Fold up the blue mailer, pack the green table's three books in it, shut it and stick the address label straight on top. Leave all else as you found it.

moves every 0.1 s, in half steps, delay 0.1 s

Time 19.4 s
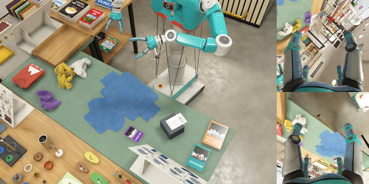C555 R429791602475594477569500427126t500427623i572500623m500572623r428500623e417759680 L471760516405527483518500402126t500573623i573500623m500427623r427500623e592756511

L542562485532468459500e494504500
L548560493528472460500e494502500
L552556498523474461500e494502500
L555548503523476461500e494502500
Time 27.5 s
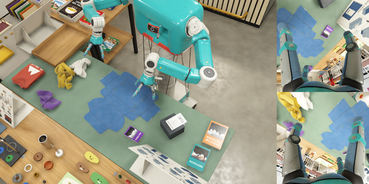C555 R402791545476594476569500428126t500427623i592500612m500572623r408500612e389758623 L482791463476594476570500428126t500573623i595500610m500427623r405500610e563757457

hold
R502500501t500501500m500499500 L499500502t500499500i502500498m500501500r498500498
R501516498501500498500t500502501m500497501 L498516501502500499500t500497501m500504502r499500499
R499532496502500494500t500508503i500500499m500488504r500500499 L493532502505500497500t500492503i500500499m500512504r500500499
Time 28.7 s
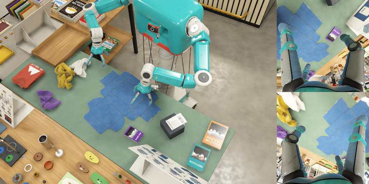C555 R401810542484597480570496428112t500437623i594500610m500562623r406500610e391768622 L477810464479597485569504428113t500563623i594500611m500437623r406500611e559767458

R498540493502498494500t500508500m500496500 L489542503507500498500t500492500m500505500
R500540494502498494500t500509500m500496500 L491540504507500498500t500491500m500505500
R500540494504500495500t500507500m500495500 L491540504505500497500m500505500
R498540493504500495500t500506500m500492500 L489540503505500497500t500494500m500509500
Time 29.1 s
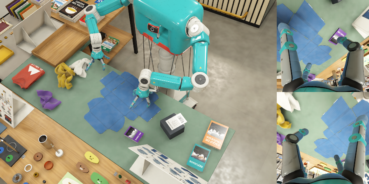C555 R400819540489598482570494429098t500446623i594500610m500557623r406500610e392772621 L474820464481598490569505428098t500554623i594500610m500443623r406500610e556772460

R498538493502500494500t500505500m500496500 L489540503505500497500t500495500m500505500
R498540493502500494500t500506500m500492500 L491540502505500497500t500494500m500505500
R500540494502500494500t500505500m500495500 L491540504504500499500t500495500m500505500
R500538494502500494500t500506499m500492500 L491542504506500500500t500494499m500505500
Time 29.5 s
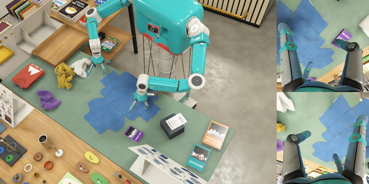C555 R400829538494598484570493429084t500453623i594500610m500550623r406500610e394777619 L472829464484598494569507428085t500547623i594500610m500449623r406500610e553776462

R498538491502498494500t500505499m500495500 L489540503507502498500t500495499m500505500
R498540493502498494500t500506497m500495500 L489540503505502497500t500495498m500505500
R498540493502500494500t500504497m500495498 L489540501505500497500t500496497m500505500
R498538493503500497500t500505495m500495497 L491540504505500497500t500495495m500509495
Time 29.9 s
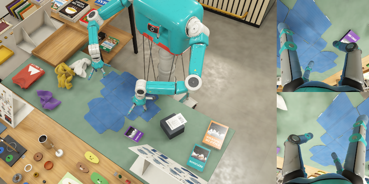C555 R399838536498599485570491429071t500459622i595500610m500544623r405500610e396781617 L469839465485599498569509428073t500541622i594500610m500455623r406500610e549781464

R500538494501500496500t500504495m500494495 L491540504505500497500t500496495m500505497
R500540494502500494500t500505495m500495495 L489540503507500498500t500495495m500506495
R498540493502500494500t500504496m500496495 L489540503t500496496m500504495
R498538493502498494500m500496495 L491540502504500499500m500505495
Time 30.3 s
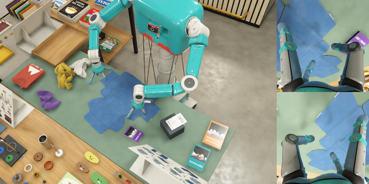C555 R399847534502599487569489429058t500465616i595500610m500537618r405500610e399785614 L466849466487599503569511429060t500535616i595500610m500462619r405500610e545785467

R498540493502498494500m500496495 L491540502505500497500m500504495
R498540493504500495500t500503497m500495495 L491540504505500497500t500496497m500504495
R498540491504500495500t500507497m500495497 L489542503505500497500t500493497m500504496
R498540491501500496500t500507497m500495498 L491544502505500497500t500493498m500505498
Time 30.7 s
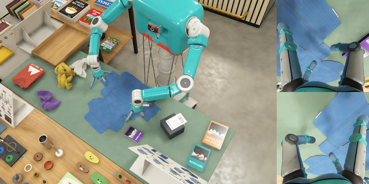C555 R398857533507599489569487429050t500468613i595500610m500531612r405500610e402788610 L464858466489599507569512429050t500532613i595500610m500468612r405500610e540789470

R499542496501500496500t500501499m500496499 L493542502504500499500t500500499m500505499
R500540500t500499500m500496500 L497540503t500501500m500505500
R500538500t500499500m500497500 L499540502t500501500
R500534500t500501500 L502536501500500500500t500498500
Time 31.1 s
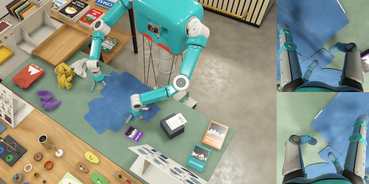C555 R398867532510599490569486429042t500471611i595500610m500527611r405500610e407792606 L462868466490599510569514429042t500529611i595500610m500473611r405500610e535793475

R502520501t500502500 L501520502
R502506501t500503500i501500499m500498499r499500499 Lm500501499
Rt500504500i499500501m500495498r501500501 Lt500498501i499500500m500505498r500500499
Rt500504499i496500503m500494497r504500503 Lt500496500i496500503m500508496r503500503
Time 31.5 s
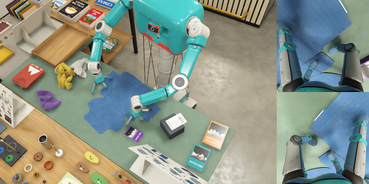C555 R398870532509599490569487429037t500474610i595500610m500525611r405500610e409794604 L462871466491599509570513429038t500526609i595500609m500475611r405500610e534794477

Rt500500502i502500498m500501501r498500498 Li494500505m500507497r506500505
Lt500501503i499500501m500497502r497500497
R501500504t500497503m500504502 L499506504t500503504i499500501
R499502518 L495500511i499500500m500494503
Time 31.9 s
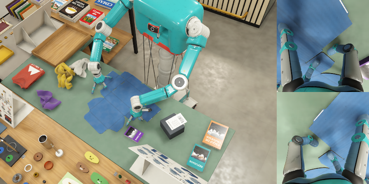C555 R398870532509599490569486429034t500477610i596500609m500524611r405500609e409794604 L462871466491599510570513429030t500523609i594500610m500479609r407500612e533794477

R496502538t500496503 L488496521t500504504i500500499r497500497
R490502551 L482496534t500503504r498500498
R485502554 L481498545t500503503i504500496
R490502537t500495504 L482500549r498500498
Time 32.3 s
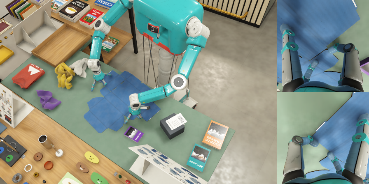C555 R396870539509599490569486429035t500477610i597500608m500525611r404500608e406794611 L459870471491599510569513429038t500526612i592500612m500475611r408500612e532794478

Rt500494504 L483502545t500501501r498500498
L489502530t500500501i504500497r498500498
Rt500494504 Lr498500498
hold
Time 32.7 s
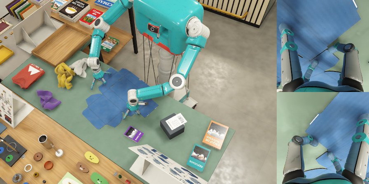C555 R395870541509599490569486429035t500476610i597500608m500525611r404500608e404794615 L457870478490599509569513429038t500527612i594500611m500475611r409500613e531796480

Rt500493504 Lt500500501
Lt500500501r496500497
Rt500493504
Rt500493504 Lt500499500
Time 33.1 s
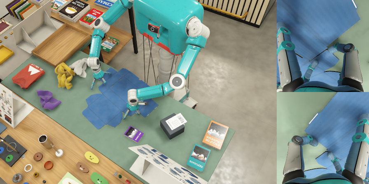C555 R396870541509599490569487429036t500476611i597500608m500525611r404500608e404794615 L457870478490599509569513429038t500526612i596500609m500475611r409500613e531796480

R497502497t500493504 L500500500r497500497
R489496478 L499496487r497500497
R490496460t500493504 L496494478r497500497
R506506456 L493500479r498500498
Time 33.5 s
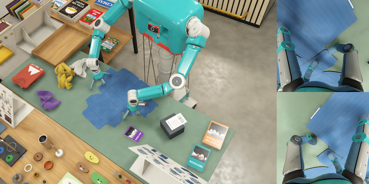C555 R394869538509599490569487429040t500472613i597500608m500525611r404500608e405794612 L457870476490599510569513429037t500525612i596500609m500475611r407500612e530795480

R518510466t500498502 L495504488
R515510483t500499502 Lt500501500
R508510494t500501502 L499502498r498500498
Rt500501502 Lr498500498
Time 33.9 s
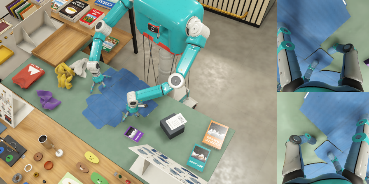C555 R396870533508599491569488429042t500470612i597500608m500525611r404500608e408793604 L456870474490599510569514429036t500524611i596500609m500475611r408500612e528795480

Rt500502502 Lr498500498
R509508496t500502502 L498500501
R515508490t500502502 L491500510t500502502
R519508483t500502502 L485500517
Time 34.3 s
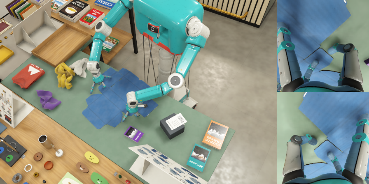C555 R396870532508599491569488429038t500473611i597500608m500525611r404500608e408793604 L455870474490599509569514429036t500525610i596500609m500475611r410500614e528795480

R521508483 L483500518t500502502
R520508487 L485502517
R518508488 Lt500499501
R515508492494498492500t500504502 L493502510505502505500t500496501r495500496
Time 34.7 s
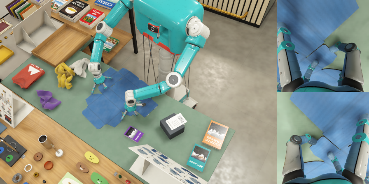C555 R398870530508599491569488429041t500471612i597500608m500525611r404500608e410793601 L453870476491599509570513429042t500530612i596500609m500475611r410500614e525794482

R514504494484498483500t500506501 L493500509515502514500t500494500
R514502494477500477500 L495498509523502521500t500493500r496500497
R514502494475500472500t500508500 L495496509527500524500t500492500r497500497
R514498494481498478500t500509500e497508520 L493494509520500518500t500490499r498500498e523506492
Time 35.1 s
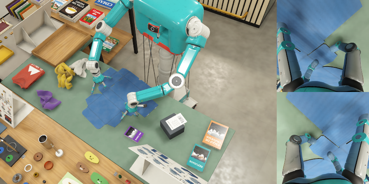C555 R398868530517597481567474430042t500470612i597500608m500525611r404500608e409795605 L453869476481596519568526431043t500531612i596500609m500475611r406500611e529796481

R517492490501498498500t500510500 L490488512500502500500r498500498
R520488487517500515500t500511499 L487482517484502483500t500489498
R521480485526500526500t500511497 L486476521472502474500t500488496
R521474483531498531500t500513494 L485474523467502468500t500486494
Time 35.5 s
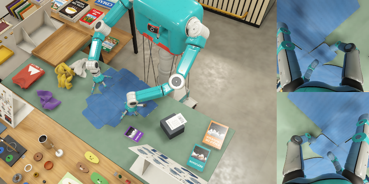C555 R399867529513598487568481429043t500469616i597500608m500525611r404500608e407793606 L453867476487598514569519430043t500531615i596500609m500475611r404500609e530794479

R522474479534498534500t500514492 L480474526466500466500t500486493
R520478479529500529500t500515491 L481480524471500471500t500485492
R517486484515500514500t500516490 L486488519485502487500t500484491
Rt500516490 Lt500484491
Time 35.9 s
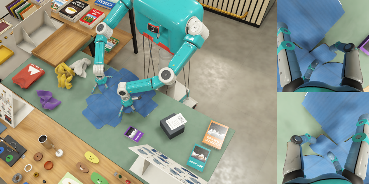C555 R400863528490599510569514429042t500470615i597500608m500525611r404500608e412788592 L451862477510599490569486429041t500530614i596500609m500475611r404500609e516788485

R513498489498498499500t500516490 Lt500484491
Rt500515490 Lt500485491
Rt500515490
Rt500515491 Lt500486492
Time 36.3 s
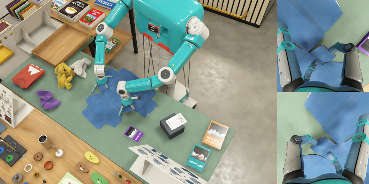C555 R400862528489599511568516429039t500473611i597500608m500525611r404500608e413787591 L451862477510599489569485430038t500526611i596500609m500475611r404500609e515787486

R519496483 L484498518
R530486473495498495500t500514493 L475488528t500487495
R539480463490498491500 L466482538509500507500
R542486460484498483500t500513495 L464486540517500515500
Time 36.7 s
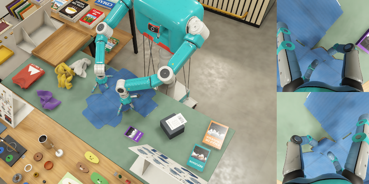C555 R402859526490599510568514429036t500476607i597500608m500525611r404500608e413786590 L449858479510599489569485430033t500522606i596500609m500475611r404500609e514786486

R540500461479498478500t500509500 L467498536523502521500t500494502
R534508468476500475500t500501507 L472504532525500523500t500501506
R530510473474500474500t500496506 L473510530526500526500t500506509
R528508475470500473500t500493507 L475512528529500529500t500509508
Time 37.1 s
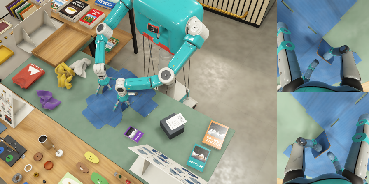C555 R410858518506600494569492428024t500488605i597500608m500525611r404500608e413788592 L442858487495600506570508429024t500513605i596500609m500475611r404500609e515788486

R527514476469500471500t500493506m500498500 L478516525531500531500t500507506m500502500
R521522483467500468500t500493506 L484524518531500531500t500506505
R514528487469500471500t500498503m500499500 L490528514529500529500t500500502m500501500
R508530492472500474500t500502499i498500502m500496498r501500501 L493530510528500526500t500497499i499500501m500504498r501500501
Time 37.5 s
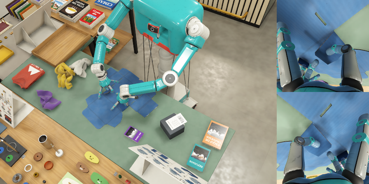C555 R415862513528592472564461434030t500480611i597500608m500524611r404500608e414794597 L437862493473592528564539434031t500520612i596500609m500476611r404500609e520795486

R507522496479500480500t500505497i495500504m500493496r505500504 L496524507521500520500t500494496i497500503m500507496r505500504
R504510499t500505497m500493496 L499510504509500511500i495500504m500508496
Ri495500504m500494497r505500504 L499502504t500497498i494500505m500507497r505500504
Ri495500504m500496499r505500504 Lt500505503i502500498m500499503r496500497
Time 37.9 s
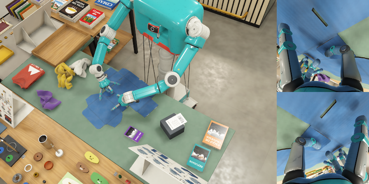C555 R416865512537584461559446439019t500485608i592500612m500518608r408500612e416799599 L435866494462584539559554440019t500515608i593500612m500483608r408500612e523800489

Rt500493504i504500496m500503504r496500496 Lt500507504
Rt500492505 Lt500508504
Rt500491505i506500495r494500495 Lt500507503m500498501
R503486503503498503500t500491505i503500498r497500498 L504484499495500495500t500508503m500498500
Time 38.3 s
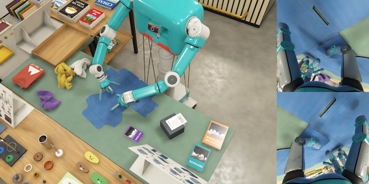C555 R416865511537584461559446440022t500484609i594500610m500519611r406500610e416799599 L435865494462584539558554440023t500518610i595500609m500481611r404500608e523800489

R503448505513498512500t500491504 L504444499487500486500i501500499
R499414510521500520500t500492503m500502500e457452507 L509410498479500480500t500506502m500498500
R498408522525502523500t500498500 L521406498475500477500t500501500
R491430545523500523500t500501499m500503500 L544428492477500477500t500499499m500497500e512456458
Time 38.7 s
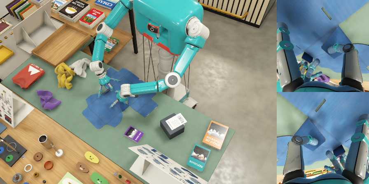C555 R416853513528592471564460435034t500474614i596500609m500521611r404500609e411794600 L437853493472592529564540434033t500526613i596500608m500479611r403500608e524795484

R484464572520500518500t500503498 L569464482481500480500t500497498m500498500e537474456
R479490592518500516500t500501498m500503500 L588492475484500483500t500499499m500497500
R479500598517500515500 L596500475485500486500
R477508595515500513500m500502500 L594508474485500486500t500501500m500498500
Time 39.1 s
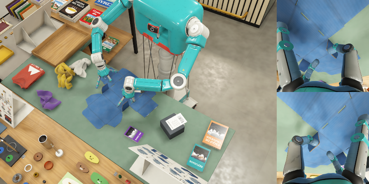C555 R412847530514598485568479430035t500475612i596500609m500523611r404500609e403788608 L453847489485598515568521430034t500524611i596500608m500477611r403500608e531789475

R477518591512500510500 L589520473489500489500t500501500
R474532586507500506500 L585532472494500492500m500499500
R473546582 L583546469
R472552579 L579554468
